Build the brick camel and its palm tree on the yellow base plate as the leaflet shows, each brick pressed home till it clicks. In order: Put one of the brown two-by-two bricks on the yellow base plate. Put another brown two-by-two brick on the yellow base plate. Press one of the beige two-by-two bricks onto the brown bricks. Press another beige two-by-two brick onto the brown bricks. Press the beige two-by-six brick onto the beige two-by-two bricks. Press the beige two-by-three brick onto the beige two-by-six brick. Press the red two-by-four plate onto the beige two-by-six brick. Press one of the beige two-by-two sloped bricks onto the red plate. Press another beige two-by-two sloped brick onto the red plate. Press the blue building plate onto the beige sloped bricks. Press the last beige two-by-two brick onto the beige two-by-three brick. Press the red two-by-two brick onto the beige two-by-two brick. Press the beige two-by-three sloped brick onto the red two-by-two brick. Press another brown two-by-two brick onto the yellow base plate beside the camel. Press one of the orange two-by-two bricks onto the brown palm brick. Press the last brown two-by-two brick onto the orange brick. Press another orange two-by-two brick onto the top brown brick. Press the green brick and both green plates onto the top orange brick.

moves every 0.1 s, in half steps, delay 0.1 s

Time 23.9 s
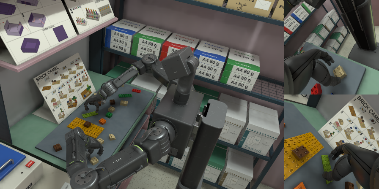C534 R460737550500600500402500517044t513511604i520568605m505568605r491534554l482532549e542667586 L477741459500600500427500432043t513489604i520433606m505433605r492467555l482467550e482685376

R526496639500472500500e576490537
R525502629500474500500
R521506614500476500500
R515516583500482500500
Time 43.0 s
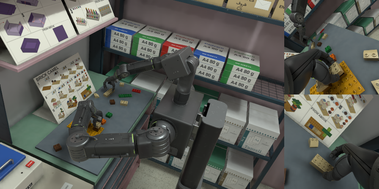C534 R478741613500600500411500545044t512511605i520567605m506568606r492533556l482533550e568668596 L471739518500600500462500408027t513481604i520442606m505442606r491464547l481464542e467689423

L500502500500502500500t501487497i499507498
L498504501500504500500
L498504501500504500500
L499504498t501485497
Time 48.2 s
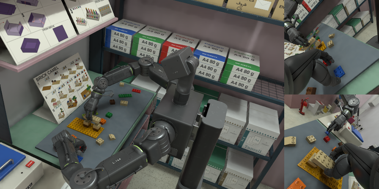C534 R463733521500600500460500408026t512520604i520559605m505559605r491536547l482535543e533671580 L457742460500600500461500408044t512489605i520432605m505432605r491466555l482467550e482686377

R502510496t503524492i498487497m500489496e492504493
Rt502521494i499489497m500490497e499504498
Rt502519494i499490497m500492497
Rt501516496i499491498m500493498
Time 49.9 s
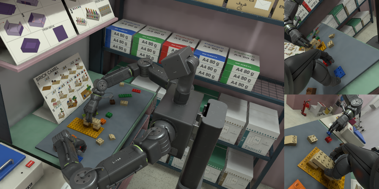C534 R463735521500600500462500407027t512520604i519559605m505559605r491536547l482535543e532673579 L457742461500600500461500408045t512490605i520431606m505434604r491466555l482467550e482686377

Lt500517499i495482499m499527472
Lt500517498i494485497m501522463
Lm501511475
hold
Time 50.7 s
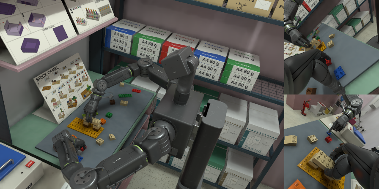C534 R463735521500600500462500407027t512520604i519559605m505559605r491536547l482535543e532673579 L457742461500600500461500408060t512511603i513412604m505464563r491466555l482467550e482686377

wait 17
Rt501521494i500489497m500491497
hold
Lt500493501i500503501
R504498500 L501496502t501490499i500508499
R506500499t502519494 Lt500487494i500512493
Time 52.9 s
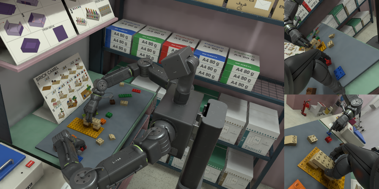C534 R463735521500600500462500407026t511520604i520558605m505559605r491536547l482535543e532673579 L457742461500600500461500408058t512509604i513413605m505464563r491466555l482467550e482686377

R506500499 L503494501t500487487i500512488
R504502500t502518495i498490498m500492497 L503496501t500490488i500510488
R504504500t503521494i498489497m500491497 Lt500493496i500505498
R502506499t503523493m500490497 Lt500489498i501511497m500500498r500500498l500500499
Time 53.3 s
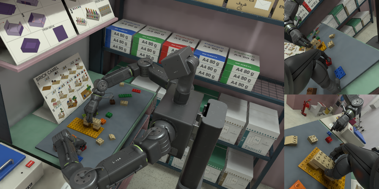C534 R464735520500600500462500407027t511520604i520558605m506559605r491536547l482535543e532673579 L457742461500600500461500408031t513491592i513431593m505464563r491466555l482467550e481685377

R502508499 Lt500497499i500502498m500500499r500501500l501500500
R502510499t503522493 Lt500500498i500499497
R503514501 Li500497499m500500501r500500501
R503518501500498500500
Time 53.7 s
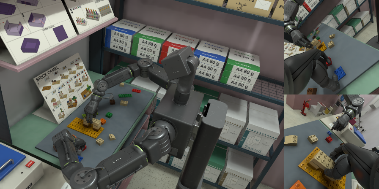C534 R464736520500600500462500407026t512520604i519558605m506558605r491536547l482535543e532673579 L457742461500600500461500408024t513486591i513435592m505464562r491467555l482467550e481685377

Rt503523493
Rt502525492i499487497m499490497
Rt503526491m499489496
Ri499487496
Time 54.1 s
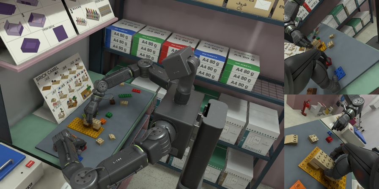C534 R464736520499600500463499407026t513520604i520558605m505558604r491536547l482535543e532674579 L457742461500600500461500408026t513487591i513434591m505464562r491466555l483467550e481686378

Rt502525492
hold
Rt502527491i499486496
Rt502521494i499490497m500492497
R503510501t500507499i499496500m500497500
R503506501t500499500i500501500m500501500
R503502501t500499500i500501500
R503494501t500498500i500501500m500501500
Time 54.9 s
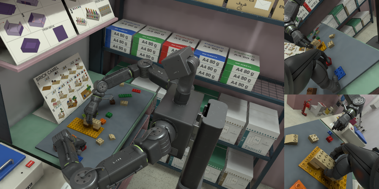C534 R464737520500600500463500407029t512518604i520560605m506560605r491536547l482535543e532674579 L457742461500600500461500408026t513487591i513434591m505464562r491466555l483467550e481686378

R504490500t500498500i500502500m500502500
R504486500t500494500i500506500m500506500r500500501l500500501
R504476500t500494500i500507500m500507500r500498503l500499503
R504464502i500505500r500499505
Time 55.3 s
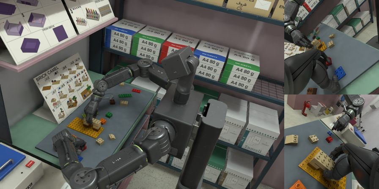C534 R464736520500600500463500407038t512514604i520564605m506564605r491535548l482535544e532674579 L457742461500600500461500408026t513487591i513434591m505464562r491466555l483467550e481685377

R509456516r500499503l501498503
R515458531l501499503
R517480538r500500502l501499502e523488517 Le498504504
R515502535500502500500
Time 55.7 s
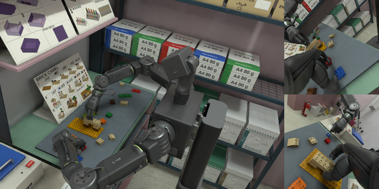C534 R465729523500600500463500407044t512511604i520567605m506568605r491534552l482533548e534671581 L457742461500600500461500408026t513487591i513434591m505464562r491466555l483467550e481685377

R511518524l500500502
R507520512r500500502
R504518502
R503518501
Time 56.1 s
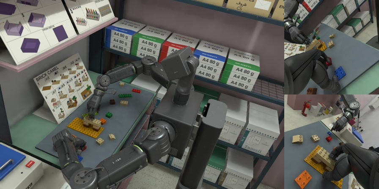C534 R466732527500600500462500407044t512511604i520567605m506568605r491534554l482533550e537671583 L457742461500600500461500408026t513487591i513434591m505464562r491466555l483467550e481686377

R502520499r500500501
R503522501
R503530501
R503536501m500501502
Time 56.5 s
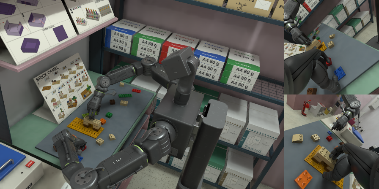C534 R466734527499600499462499408044t512511604i520567605m506567604r491534555l482533550e537673583 L458742461500600500461500408026t513487591i513434591m505464562r491466555l483467550e481686377

hold
R504530502i501503501m500503503
hold
hold
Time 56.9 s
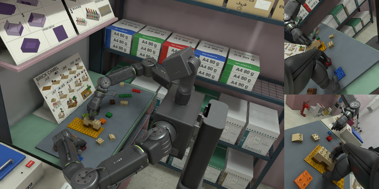C534 R466734527498600497462497408042t512511604i519566604m505566604r491534555l482533550e537674583 L458742461500600500461500408026t513487591i513434591m505464562r491466555l483467550e481686378

R502514503i501504501m499504503
R504500502i501504502m499504504
R504486502m499504503
R507478508505498497500i501503501m499504503
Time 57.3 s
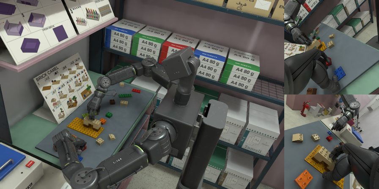C534 R467734527499600498462498408044t512511604i520568606m505567606r491534555l482533550e538674583 L457742461500600500461500408026t513487591i513434591m505464562r491466555l483467550e481686378

R522476527505496497500e517482513
R541478552503492498500i500499499m500500499e540488526
R561488578502488499500i499498499m501498498e560494537
R570498596500486500500m501497498e573502539
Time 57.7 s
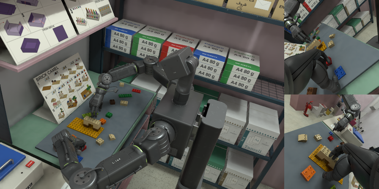C534 R470730533500600500465500406046t512511604i521569606m505570607r491534555l482533550e541671585 L457742461500600500461500408026t513487591i513434591m505464562r491466555l483467550e481686377

R575504604500486500500
R576508606500484500500
R577510608500484500500
R579512607499484498500
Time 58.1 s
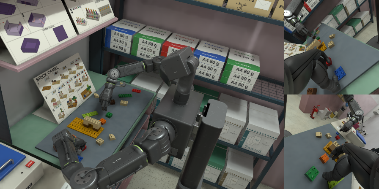C534 R482731550499600500473500404045t512511604i520568605m506568606r491534555l482533550e554672592 L457742461500600500461500408026t513487591i513434591m505464562r491466555l483467550e481686377

R579516607501484497500e567508517
R577516608501484497500e562502513
R576520606502484499500e556502510
R575522604502486499500e548504507
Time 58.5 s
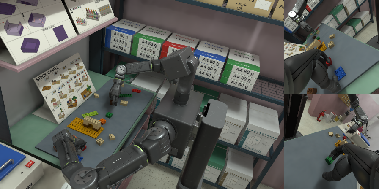C534 R496734571499600500483500401045t512511604i520568605m506568606r491534555l482533550e570674596 L457742461500600500461500408026t513487591i513434591m505464562r491466555l483467550e481686377

R569524594500486500500
R560524581499488498500
R544526558
R527526535502494499500
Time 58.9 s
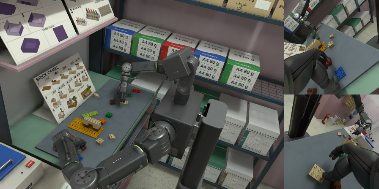C534 R506738584499600499489499401045t512511604i520568605m506568606r491534555l482533550e576675597 L457742461500600500461500408026t513487591i513434591m505464562r491466555l483467550e481686377

R513520515
R506510506
hold
hold
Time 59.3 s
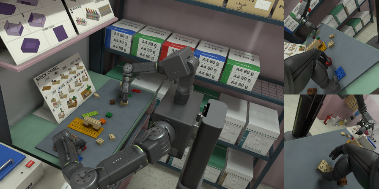C534 R508741588500600500491500400045t512511604i520568605m506568606r491534555l482533550e577676597 L457742461500600500461500408026t513487591i513434591m505464562r491466555l483467550e481686377

hold
hold
hold
R500498496
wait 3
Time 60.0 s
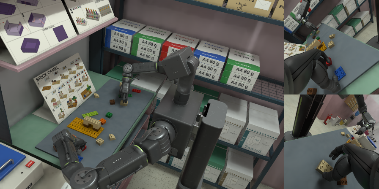C534 R508741587500600500491500400045t512511604i520568605m506568606r491534555l482533550e576676597 L457742461500600500461500408026t513487591i513434591m505464562r491466555l483467550e481686377

hold
R505516502
R506530503499502498500t500503500i500497500m500497500
R506536503t500508500i500492500m500495500
R503530501t500510500i500490500m500495500
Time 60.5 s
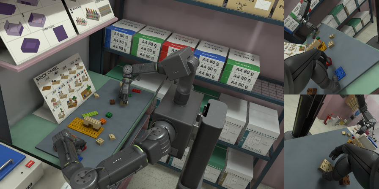C534 R508744588500600500491500400041t512512604i520566605m506566606r491534555l482533550e576677597 L457742461500600500461500408026t513487591i513434591m505464562r491466555l483467550e481686377

R502522499t500504500i500495500m500494500
R501512497t500503500i500496500m500494500
Rt501507499i500495499m500496499
R502504499t502525493i499487497m499490496r500500498l500500498
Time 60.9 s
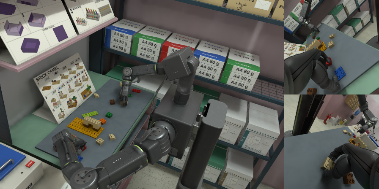C534 R508748588500600500490500400029t512518605i520559606m506559606r491534555l482533550e575678597 L457742461500600500461500408026t513487591i513434591m505464562r491466555l483467550e481686377

Rt505539482i498481493m499484492l501500498
R502500499t505539482i497480493m499484493r500500497
R501488497t505537483m499483493l501501498
R498474492t504533486i498481494m500485494r500500498
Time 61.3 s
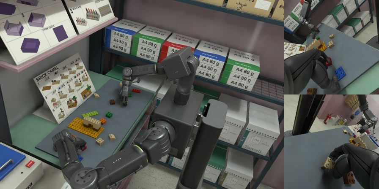C534 R509748588500600500490500400025t512520604i519558605m505558605r491534553l482533548e575678597 L457742461500600500461500408026t513487591i513434591m505464562r491466555l483467550e481686377

R483460475500502500500t503528489i499484495m500487495r500500498l500500498
R465454455500506500500t502521493i499487496m500491497r500500498l500500498
R445452432500508500500t501516496i499490498m500493498r500500498e469484497
R434452416500510500500t501512497i499493498m500496499r500500498l500501498e451482495
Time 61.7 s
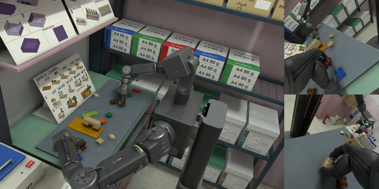C534 R503741582501600500488500401026t512519604i520558605m505559605r492534550l482533545e573676597 L457742461500600500461500408026t513487591i513434591m505464562r491466555l483467550e481686377

R425456405501512502500t501509498i499494499m500497499r500501498e443480493
R422462399498514501500t501507499i499495499m500498500
R419466399498514501500t501510498i499494499m500496499r500501499
R419468399498514501500t502518496i499490498m500493498r500501500
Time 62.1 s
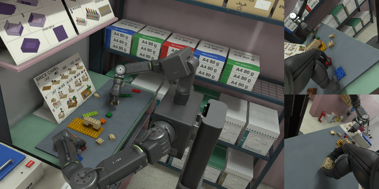C534 R492735567501600500481500402028t512518604i520558606m505559605r492535548l482534544e566674596 L457742461500600500461500408026t513487591i513434591m505464562r491466555l483467550e481686377

R419470399499514503500t503525492i499487496m499489496
R420472396499514503500r500501499l500501499e417486471
R420474396499514503500t502523493
R418476397500512500500t502522494i498487497m500490497
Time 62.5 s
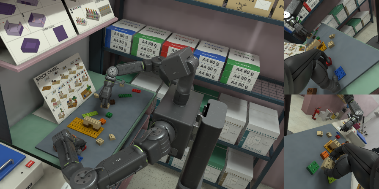C534 R478730550501600500474500404026t512520604i520558605m505559605r492536548l482535543e554673592 L457742461500600500461500408026t513487591i513434591m505464562r491466555l483467550e481686377

R418480397498514501500t502521494i498488497m500491497
R419484399499514503500t502519495i499489498m500492498e411492445
R425490405499512503500t502515496i499491497m500494498e419490443
R436498417501510502500t502512497i499492498m500495499
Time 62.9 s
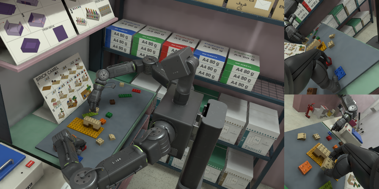C534 R464727533501600500466500406027t512519604i520558606m506559605r492536547l482535543e539671584 L457742461500600500461500408026t513487591i513434591m505464562r491466555l483467550e481686377

R457510444501508502500t501509498i499494498m500496499
R476520470t501511498i499493499
R491520489t502517496i499490498m499493498
Rt503521494i499488497m499491497
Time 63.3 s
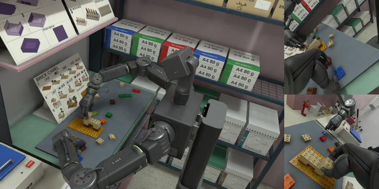C534 R456729523501600500462501407027t512519604i520558606m506559605r492536547l482535543e529671576 L457742461500600500461500408026t513487591i513434591m505464562r491466555l483467550e481686377

hold
Rt502518495i498490497m500493497
Rt502517496m500494498
Rt502516496i499491497
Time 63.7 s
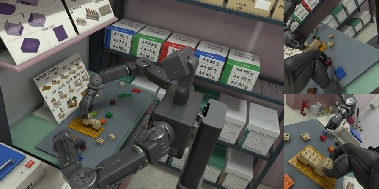C534 R456730523500600500462500407027t513519604i520558606m505559605r492536547l482535543e529671576 L457742461500600500461500408026t513487591i513434591m505464562r491466555l483467550e481686377

hold
Rt502517496i499490498
R504498502t502519495i498489498m500492498
Rt502520494i498488497
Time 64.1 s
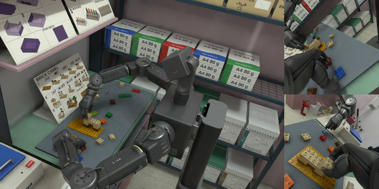C534 R456730523500600500462500407027t513519604i520558606m506559605r492536547l482535543e529671576 L457742461500600500461500408026t513487591i513434591m505464562r491466555l483467550e481686377

Rt502519495i499489497
Rt502517496i499490497m499493498
Rt502515497i499491498m499494498
Rt501513497i499492498m499495498
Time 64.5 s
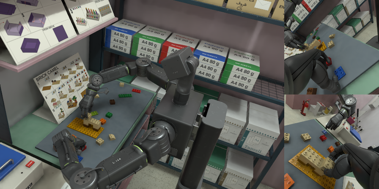C534 R456730524500600500462500407027t513519605i520558606m505559606r492536547l482535543e529671576 L457742461500600500461500408026t513487591i513434591m505464562r491466555l483467550e481686377

hold
R503500501498502501500t501512497i499493498m500496498
R503500498498504501500t502513497i499492498m500496499
R503502498500504500500t502515497m500495499
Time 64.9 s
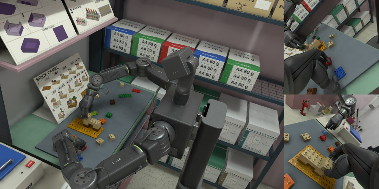C534 R456730524500600500461500408027t512519604i520558606m505559605r492536547l482535543e529671577 L457742461500600500461500408026t513487591i513434591m505464562r491466555l483467550e481686377

R502502499500504500500t502521495i498489497m500492498
R502504499t502521494i498488497
R502506499t502519494i498489497
R503508501t502517496i499490498m500493498
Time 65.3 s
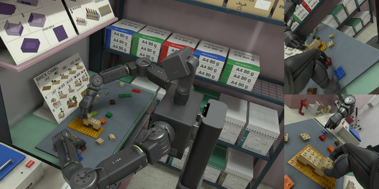C534 R456731523500600500460500408027t512519604i520558606m506559606r492536547l482535543e529672576 L457742461500600500461500408026t513487591i513434591m505464562r491466555l483467550e481686377

R503512501t502515496m500494498
R503518501t502514497i499491498
R503524501t502513497m499495499
R503524501i499492498
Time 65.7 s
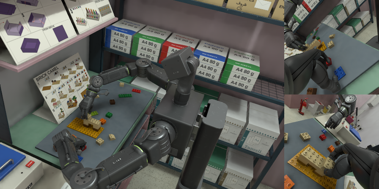C534 R456732523500600500460500408027t513519604i520558606m506558605r492536547l482535543e529672576 L457742461500600500461500408026t513487591i513434591m505464562r491466555l483467550e481686377

Rt502515497i499491498
Rt502519495i499490497m500493498
Rt502520495i499489497
hold
Rt502522494m500492498
Rt502516496i499491498m500494498
R503506501t501506499i500497499m500498499
R503504501t500499500i500501500m500501500
R503502501t500499500i500501500m500501500
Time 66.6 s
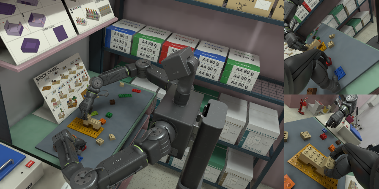C534 R456733523500600500460500408027t513518604i520558605m506558605r492536547l482535543e529673576 L457742461500600500461500408026t513487591i513434591m505464562r491466555l483467550e481686377

R503498501t500498500i500502500m500502500
R504492502t500498500i500502500m500503500
R503488501t500495500i500507500m500506500r500499501l500499501
R503476501t500495500i500508500m500507500r500499504l500500502
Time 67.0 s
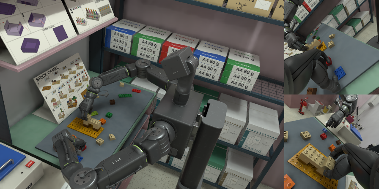C534 R456734523500600500460500408032t512516604i520560605m506561605r492536547l482535543e529673576 L457742461500600500461500408026t513487591i513434591m505464562r491466555l483467550e481686377

R504464502r500499503l500499503e501480502
R509452516500498500500m499502500e508472507
R517450530500496500500r500498503l501498504
R519470538
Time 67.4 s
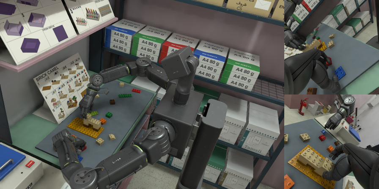C534 R456728524500600500460500408044t512511604i520568605m506567605r492535551l481534546e530670577 L457742461500600500461500408026t513487591i513434591m505464562r491466555l483467550e481685377

R518494536500496500500r500499503l501499503
R512512525
R508518514
R505518504r500501501
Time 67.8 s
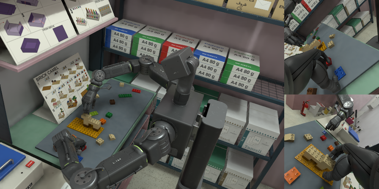C534 R459726530500600500462500408044t512511604i520568605m505567605r492533554l482532549e533669580 L457742461500600500461500408026t513487591i513434591m505464562r491466555l483467550e481686377

R503516501
R502518499
R502518499
R503522501500500500500
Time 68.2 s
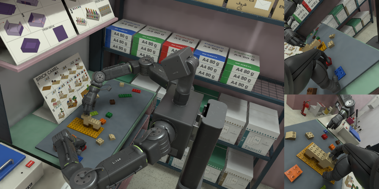C534 R459728530500600500462500407044t512511604i520568605m505567605r492534555l482532550e533671580 L457742461500600500461500408026t513487591i513434591m505464562r491466555l483467550e481686377

R504526502m500501501
R504526502i500501500m501502501
hold
Rm501502502
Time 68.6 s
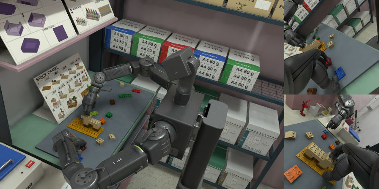C534 R459729530499600498462498407043t512511604i520567605m505567604r492534555l482532550e533672580 L458742461500600500461500408026t513487591i513434591m505464562r491466555l483467550e481686378

hold
Ri500502501m500503503
hold
R503516501
R503506501i500502501m501504503
R503494501
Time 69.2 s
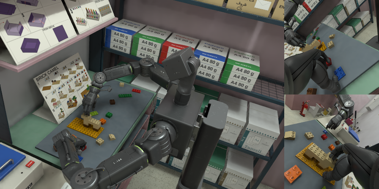C534 R459729530498600498462497408044t512511604i520567605m505567605r492534555l482532550e534673580 L457742461500600500461500408026t513487591i513434591m505464562r491466555l483467550e481686378

R503480501i500502501e495480496
R503466501e499474498
R503456498i500499500m500502500e499474498
R503460498m499498498e499482498
